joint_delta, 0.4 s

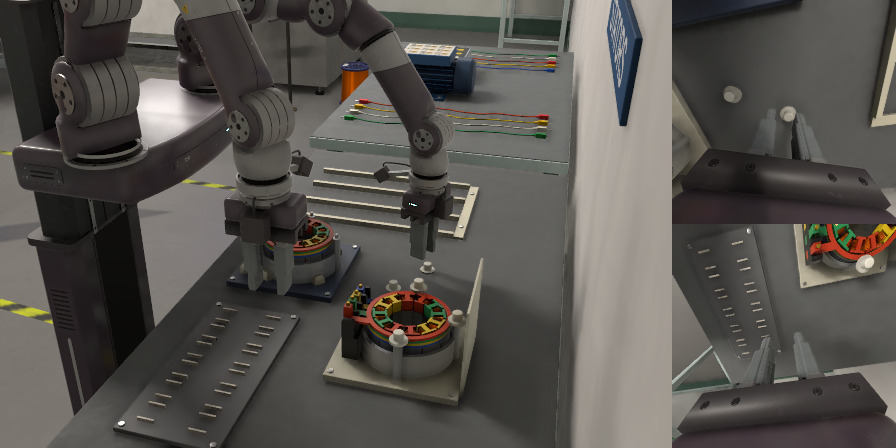R joints 25 19 25 102 0 34 65, 398 -343 189, 0 0 -100, 100 0 0, 30. L joints -15 57 23 62 1 38 -5, 531 61 43, -2 0 -100, 33 94 -1, 25. Torso joints 817. Base. Camera 724 -1087 687, -27 85 -46, 95 30 -1

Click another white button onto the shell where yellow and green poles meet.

R500500500500499501501500 L507538491468494498497500
